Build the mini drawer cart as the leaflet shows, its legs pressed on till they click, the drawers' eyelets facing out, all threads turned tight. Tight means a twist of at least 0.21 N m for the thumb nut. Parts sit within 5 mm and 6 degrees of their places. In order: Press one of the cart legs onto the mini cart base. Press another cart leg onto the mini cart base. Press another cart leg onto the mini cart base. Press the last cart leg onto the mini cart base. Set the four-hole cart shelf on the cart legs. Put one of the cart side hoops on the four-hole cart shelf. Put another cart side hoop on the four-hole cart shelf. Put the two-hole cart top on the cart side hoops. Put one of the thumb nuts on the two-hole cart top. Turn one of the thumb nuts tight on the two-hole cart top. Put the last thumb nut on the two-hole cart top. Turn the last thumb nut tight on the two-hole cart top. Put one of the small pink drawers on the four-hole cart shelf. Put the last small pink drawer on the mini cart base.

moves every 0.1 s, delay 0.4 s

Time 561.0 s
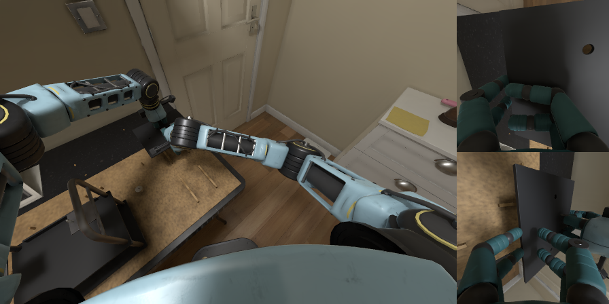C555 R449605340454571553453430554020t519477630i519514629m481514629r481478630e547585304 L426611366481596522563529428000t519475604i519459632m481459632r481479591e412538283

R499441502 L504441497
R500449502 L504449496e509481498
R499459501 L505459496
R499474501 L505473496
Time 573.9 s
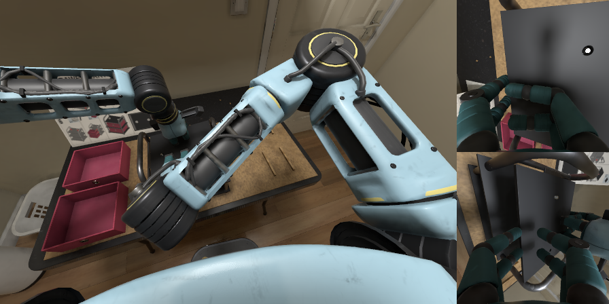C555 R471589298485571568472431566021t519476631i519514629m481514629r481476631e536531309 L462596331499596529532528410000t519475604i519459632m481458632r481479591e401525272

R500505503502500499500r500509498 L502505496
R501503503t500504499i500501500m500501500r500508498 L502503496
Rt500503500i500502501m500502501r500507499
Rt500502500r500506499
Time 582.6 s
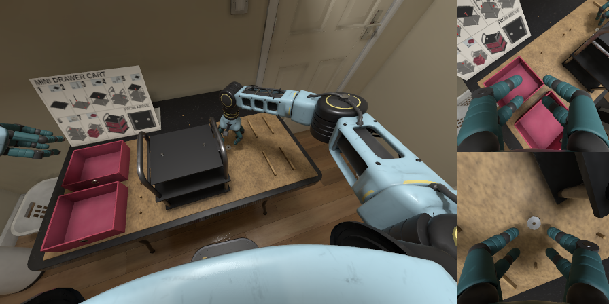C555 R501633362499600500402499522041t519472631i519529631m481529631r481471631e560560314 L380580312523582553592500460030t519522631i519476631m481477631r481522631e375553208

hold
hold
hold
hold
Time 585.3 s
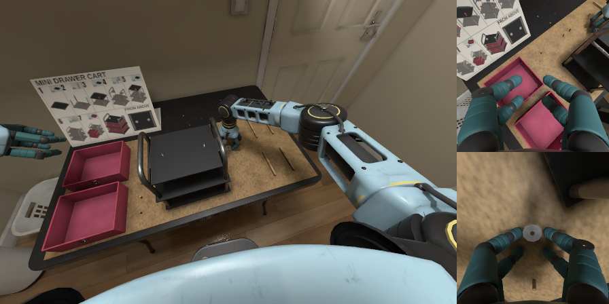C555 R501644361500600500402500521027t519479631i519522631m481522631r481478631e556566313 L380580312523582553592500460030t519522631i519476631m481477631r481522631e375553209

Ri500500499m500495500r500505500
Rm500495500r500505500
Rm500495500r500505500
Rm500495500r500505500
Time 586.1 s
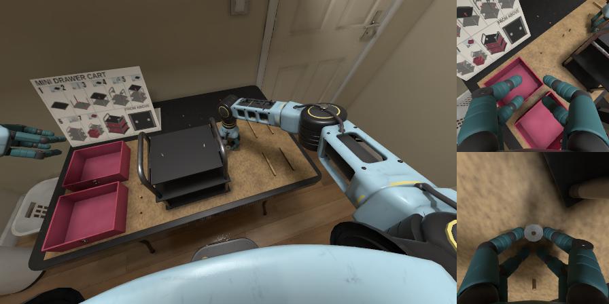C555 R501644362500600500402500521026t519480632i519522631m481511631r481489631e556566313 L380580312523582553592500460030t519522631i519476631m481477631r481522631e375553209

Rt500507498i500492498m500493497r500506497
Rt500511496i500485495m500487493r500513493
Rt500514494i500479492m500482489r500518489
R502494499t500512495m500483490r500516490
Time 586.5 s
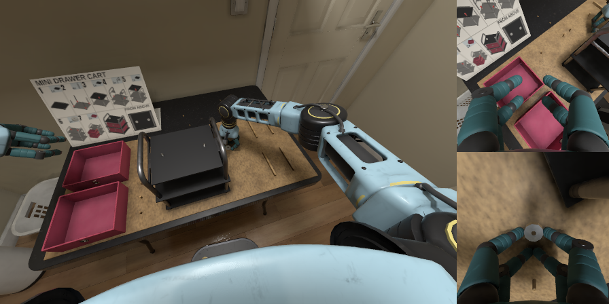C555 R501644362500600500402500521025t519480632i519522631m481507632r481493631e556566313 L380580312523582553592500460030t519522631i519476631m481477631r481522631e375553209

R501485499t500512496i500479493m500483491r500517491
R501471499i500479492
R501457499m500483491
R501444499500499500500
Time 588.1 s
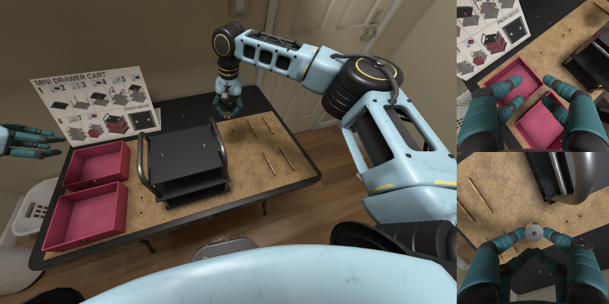C555 R500587360500600500401500510021t519483631i519520631m481505630r481495630e561539314 L380580312523582553592500460030t519522631i519476631m481477631r481522631e375553209

R494490484500474499500e497494499
R494496484500474500500e498495500
R494499484499474500500
R493499484499474500500
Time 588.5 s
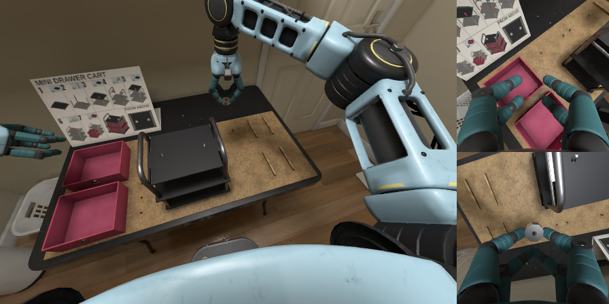C555 R498573356500600500401500486021t519483631i519520631m481505630r481495630e560534313 L380580312523582553592500460030t519522631i519476631m481477631r481522631e375553209

R493500485500474500500
R493500485500474500500
R493500485500474500500
R493499484499474500500
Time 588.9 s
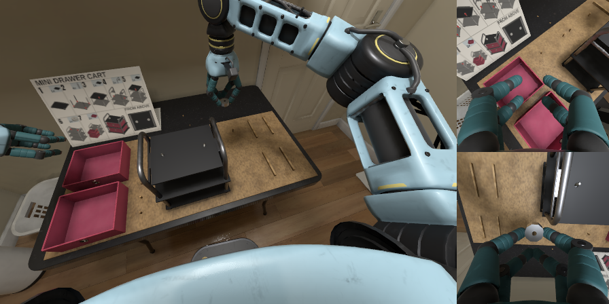C555 R495572351500600500409500459021t519483631i519520631m481505630r481495630e560533313 L380580312523582553592500460030t519522631i519476631m481477631r481522631e375553209

R493499484499474501500
R494499484499474501500
R494500485500474500500
R494500485500475500500e497499500
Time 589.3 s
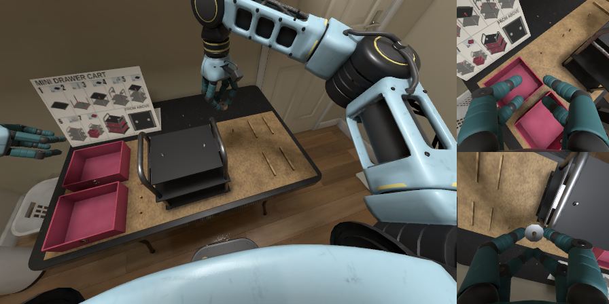C555 R493572347501600500424500435021t519483631i519520631m481505630r481495630e560534313 L380580312523582553592500460030t519522631i519476631m481477631r481522631e375553209

R493500485500475500500e498498499
R493499484500474500500
R493499484500474500500
R493499484500474500500
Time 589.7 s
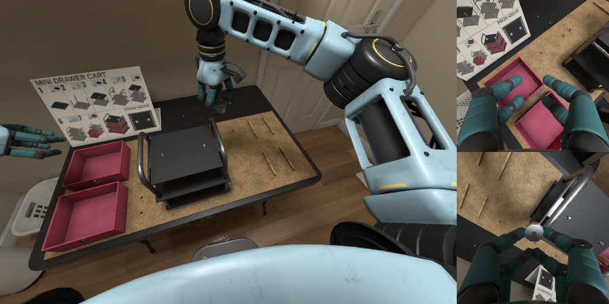C555 R490573342500600500445500416021t519483631i519520631m481505630r481495630e559535313 L380580312523582553592500460030t519522631i519476631m481477631r481522631e375553209

R493499484499474500500
R493500484499474501500
R493500484499474501500
R493500485500474501500
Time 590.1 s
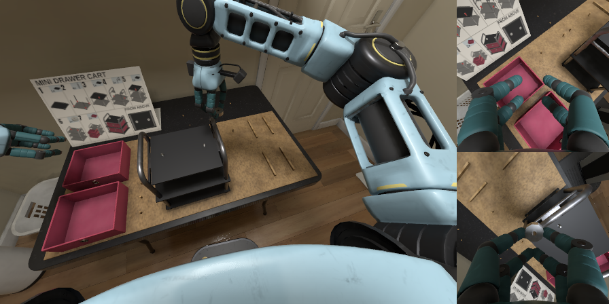C555 R488572338501600500471500404021t519483631i519520631m481505630r481495630e558534313 L380580312523582553592500460030t519522631i519476631m481477631r481522631e375553209

R494499485500474500500
R494499485500474500500
R493499484500474500500e493500500
R493499484500474500500e494497499
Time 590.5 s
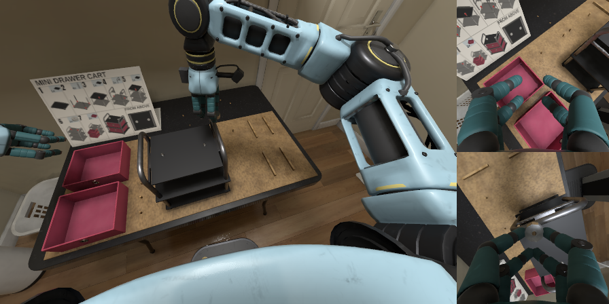C555 R485573333500600499499499400021t519483631i519520631m481505630r481495630e557535313 L380580312523582553592500460030t519522631i519476631m481477631r481522631e375553209

R493499484500474500500
R494500485500475501500
R493500485500475501500
R493500485500474501500
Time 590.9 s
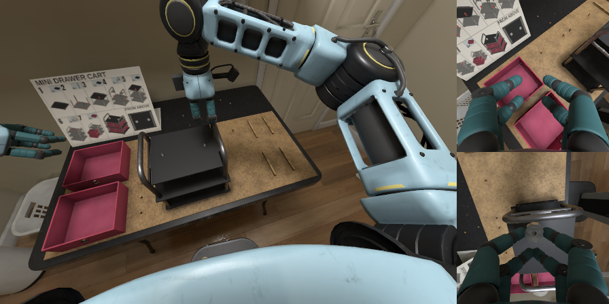C555 R483572328500600500527500404021t519483631i519520631m481505630r481495630e556535313 L380580312523582553592500460030t519522631i519476631m481477631r481522631e375553209

R493499484500474500500
R495499486500478500500
R497499491500486500500
hold
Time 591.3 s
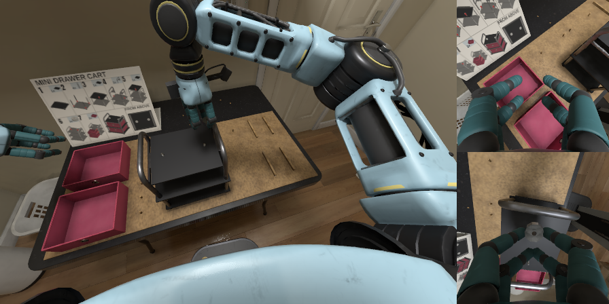C555 R480572324500600500553500415021t519483631i519520631m481505630r481495630e554535313 L380580312523582553592500460030t519522631i519476631m481477631r481522631e375553209

R501500498
hold
hold
hold
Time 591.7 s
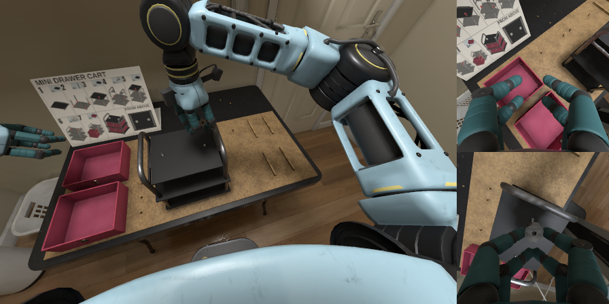C555 R478572321500600500568500427021t519483631i519520631m481505630r481495630e553536313 L380580312523582553592500460030t519522631i519476631m481477631r481522631e375553209

R499499495500492500500
R497500491500485500500
R495507488500482500500
R496515489500483500500
R498524492500488500500
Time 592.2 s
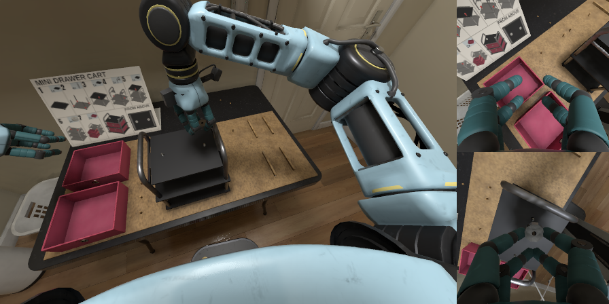C555 R478572320500600500568500427021t519483631i519520631m481505630r481495630e553536313 L380580312523582553592500460030t519522631i519476631m481477631r481522631e375553209

R500530496e502511502
R501532498
R501529499
R501520499
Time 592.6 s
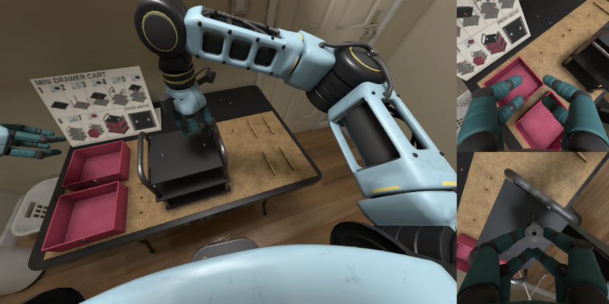C555 R477575317500600500580500441021t519483631i519520631m481505630r481495630e551538314 L380580312523582553592500460030t519522631i519476631m481477631r481522631e375553209

R501511499
hold
hold
hold
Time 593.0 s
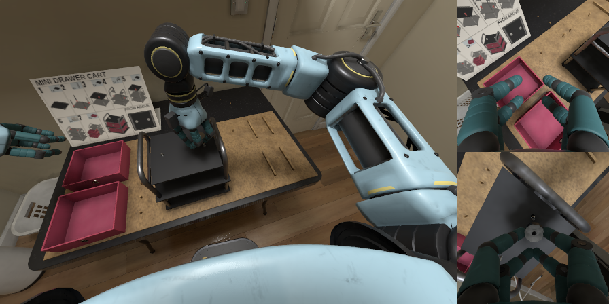C555 R477585317501600500583499444021t519483631i519520631m481505630r481495630e552541314 L380580312523582553592500460030t519522631i519476631m481477631r481522631e375553209

hold
R503503501
R504506504
R505509505
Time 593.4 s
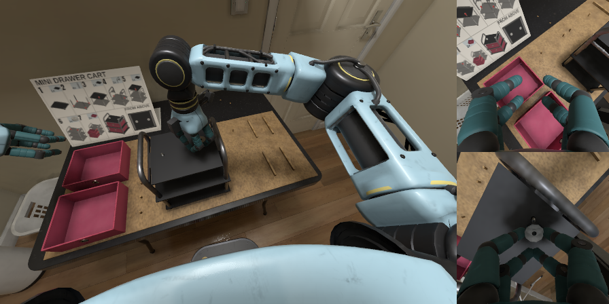C555 R477586317500600500583499444021t519483631i519520631m481505630r481495630e552542314 L380580312523582553592500460030t519522631i519476631m481477631r481522631e375553209

R504509505
R503508503501500501500
R502507502t500511496i500479491
R502507500
R502506500
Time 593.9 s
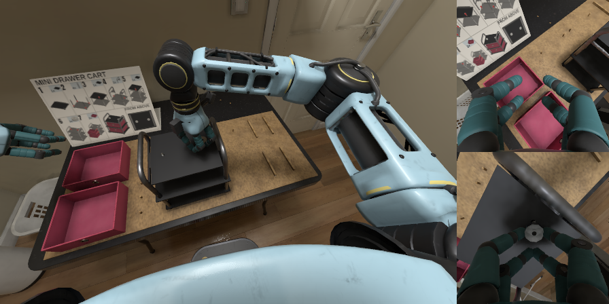C555 R477589318500600500583499444021t519483631i519520631m481505630r481495630e553543315 L380580312523582553592500460030t519522631i519476631m481477631r481522631e375553209

R501505499
hold
hold
R501500500
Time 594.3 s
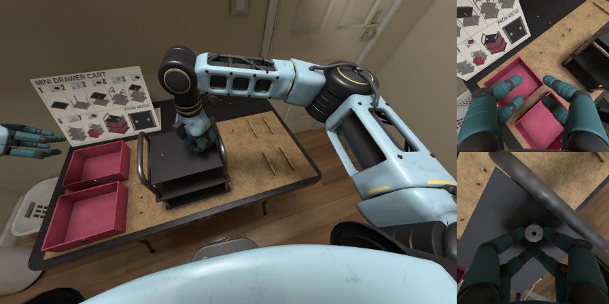C555 R478591319500600500583500444020t518483631i519520630m481505630r481495630e554544315 L380580312523582553592500460030t519522631i519476631m481477631r481522631e375553209

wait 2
R500500501500512500500
R499500503500525500500
R497500505500542500500
R497500507500554500500e495496499
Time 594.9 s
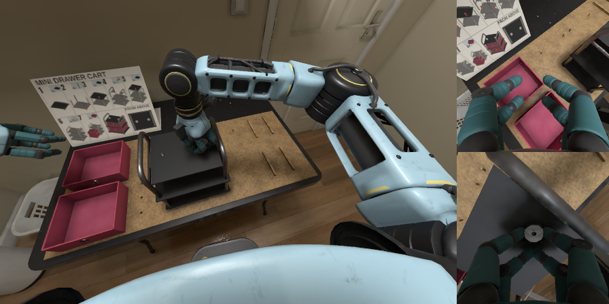C555 R478592319500600500583500444020t518483631i519520630m481505630r481495630e554545315 L380580312523582553592500460030t519522631i519476631m481477631r481522631e375553209

R497500509500562500500
R499500510500565501500
R501500510500564501500
R502500509500560501500
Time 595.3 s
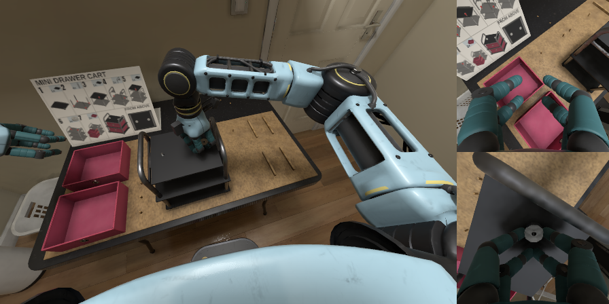C555 R477592320500600500564500423020t518483631i519520630m481505630r481495630e553545315 L380580312523582553592500460030t519522631i519476631m481477631r481522631e375553209

R503500507500548500500
R503500505500534500500
R502500502500520500500
R502500501
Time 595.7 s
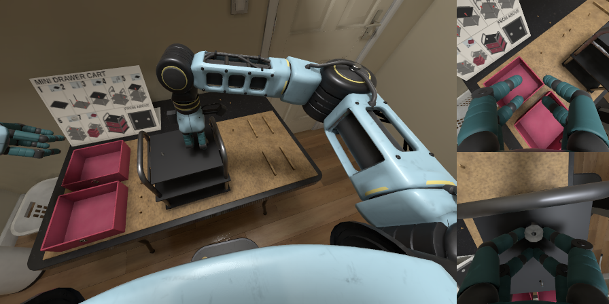C555 R476591323500600500500500400020t518483631i519520630m481505630r481495630e552543315 L380579312523582553592500460030t519522631i519476631m481477631r481522631e375553209

hold
hold
hold
R501500497500490500500t500508497i499484494m500487493r500513493e499497500
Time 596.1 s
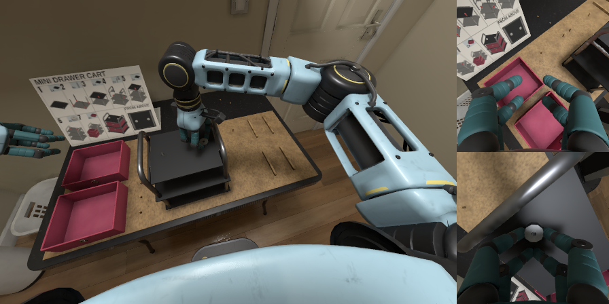C555 R477591325500600500463500407020t518483631i519520630m481505630r481495630e552544315 L380579312523582553592500460030t519522631i519476631m481477631r481522631e375553209

R500500494500478500500t500503499i500495498m500495498r500504498
R500500491500459500500t500499500i500501500m500501500r500499500
R501500489500443501500t500497500i500503500m500503500r500497500
R503500487500431501500t500495500i500505500m500505500r500495500e503501500
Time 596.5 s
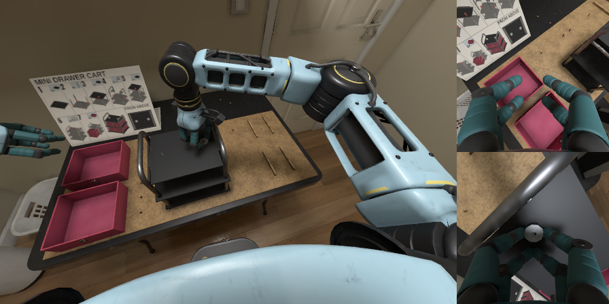C555 R477591325500600500463500407021t518483631i519520630m481505630r481495630e552544315 L380580312523582553592500460030t519522631i519476631m481477631r481522631e375553209

R505500487500426501500t500491500i500510500m500516500r500484500
R507499488500424500500t500492500i500508501m500516501
R508499490501427500500t500498500i500502500r500487500
R507499493500446500500t500502500i500496500m500507500r500493500
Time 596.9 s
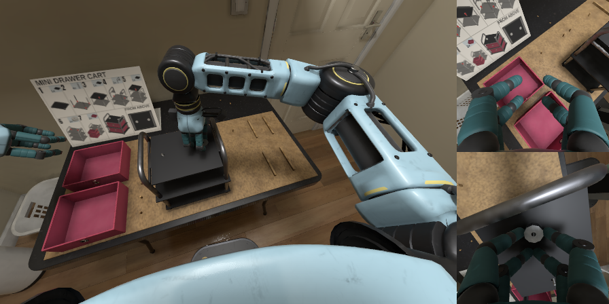C555 R477592322500600500515500401027t518479631i519523630m481508630r481492630e553544315 L380580312523582553592500460030t519522631i519476631m481477631r481522631e375553209

R505500496500469500500i500495500
hold
hold
hold
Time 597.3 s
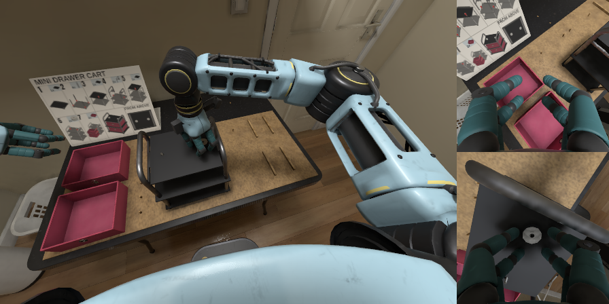C555 R478591319500600500580500440038t518474631i519528631m481523631r481477630e555545315 L380579312523582553592500460030t519522631i519476631m481477631r481522631e375553209

hold
Rt500505500i500496500m500495500r500504500
hold
Ri500496500
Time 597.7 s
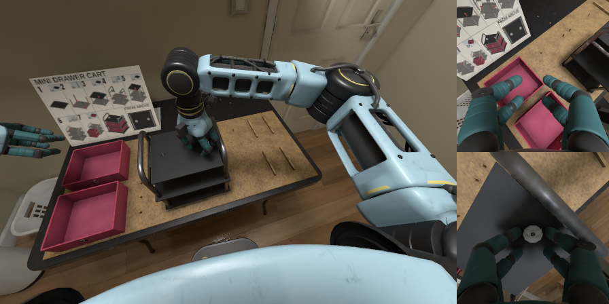C555 R479591319500600500586500449033t518476631i519525631m481524631r481476631e555545315 L380579312523582553592500460030t519522631i519476631m481477631r481522631e375553209

Rt500503500i500496500m500497500r500504500
R501499499t500503499i500495499m500495499r500504499
Rt500508497i500488496m500488496r500511497
Rt500512495i500482493m500482493r500516494
Ri500482493r500515494
R501499499500503500500t500513496i500481493m500489496r500511496
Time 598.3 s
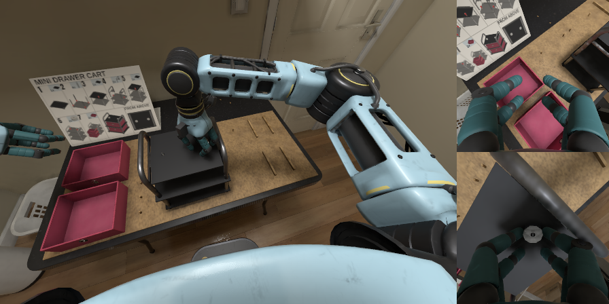C555 R479591319500600500586500449024t518480631i519521631m481519631r481481630e555545315 L380579312523582553592500460030t519522631i519476631m481477631r481522631e375553209

R499499501500520500500t500511497i500482494m500496499r500504499e496497500
R496499503500540500500t500510498i500484495m500498500r500502500
R495499506500559500500t500508498i500487496m500501501r500499501
R495499509500569500500t500506498i500490497m500503501r500497501e494495499
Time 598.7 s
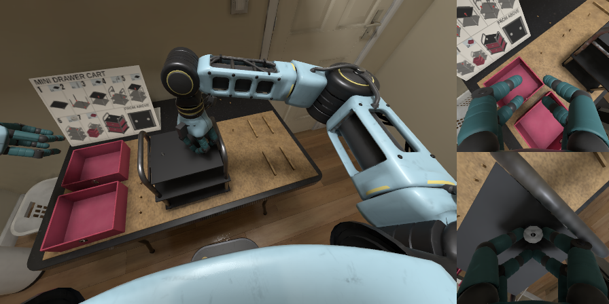C555 R479591319500600500586500448021t518482630i519519630m481505626r481493626e555545315 L380579312523582553592500460030t519522631i519476631m481477631r481522631e375553209

R497499510500574500500t500505499i500493498m500506502r500495502
R499499511501575500500t500504499i500495498m500507502r500494502
R501499510501568500500t501503499i500496499m500507502r500494502
R502499508501556500500t501502499i500497499r500494501
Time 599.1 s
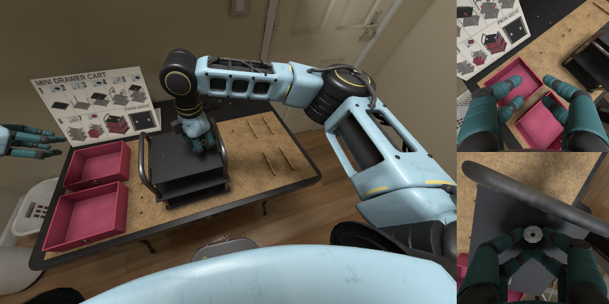C555 R477592320500600499549500413021t518481631i519519631m481507627r481491628e553545315 L380581312523582553592500460030t519522631i519476631m481477631r481522631e375553209

R502499505500537500500m500504501r500495501
R502499502500520500500i500495499m500502501r500498501
Rt500506498i500491497m500496499r500504499
Rt500509497i500486495m500491497r500510497
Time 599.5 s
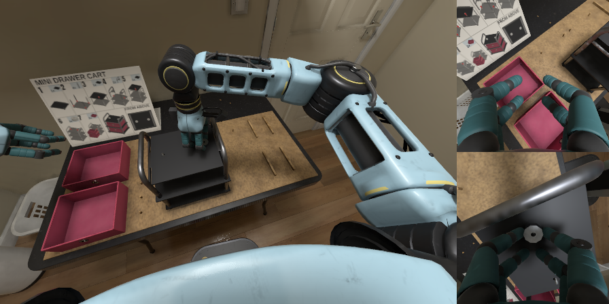C555 R477592324500600500477500403023t519481631i519521631m481513629r481485630e553544315 L380580312523582553592500460030t519522631i519476631m481477631r481522631e375553209

Rt500510497i500484495m500489496r500511496
Ri500485495m500493497r500508497
R501499499500498500500t500506498i500490497m500498499r500502499
R500499498500490500500t500502499i500497499m500502501r500498501
